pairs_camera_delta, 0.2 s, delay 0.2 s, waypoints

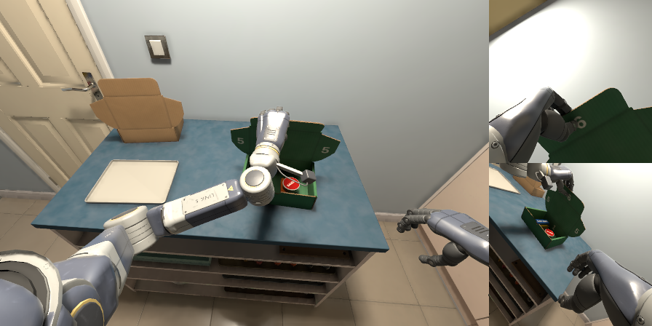R 363 170 447, -6 55 83, -26 -81 52, 48, tips 15 15 124, 21 79 125, 4 79 126, -12 79 122, -28 81 109. L 109 -116 597, 27 -30 91, -10 94 34, 0, tips 15 -37 123, 18 -52 124, 4 -51 123, -12 -50 122, -29 -56 109. Base. Head 12 45. Camera 1463, 0 -71 -71

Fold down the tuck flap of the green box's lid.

R: position x=+1 y=+0 z=+1 rotation rx=+0.0 ry=-0.2 rz=-0.2 grip=+1 thumb thumb_x=+0 thumb_y=+0 thumb_z=+0 middle middle_x=+0 middle_y=+0 middle_z=+0 ring ring_x=+0 ring_y=+1 ring_z=+0 little little_x=+0 little_y=+0 little_z=+0 | L: position x=-1 y=+32 z=+17 rotation rx=+2.0 ry=-3.6 rz=-2.1 thumb thumb_x=+4 thumb_y=-24 thumb_z=-10 index index_x=+1 index_y=+15 index_z=-6 middle middle_x=+0 middle_y=+6 middle_z=-3 ring ring_x=+0 ring_y=+5 ring_z=-2 little little_x=+1 little_y=+2 little_z=-1 | base forward=+1 left=+0 turn_left=+0.0 | head pan=+0.5 tilt=-0.6
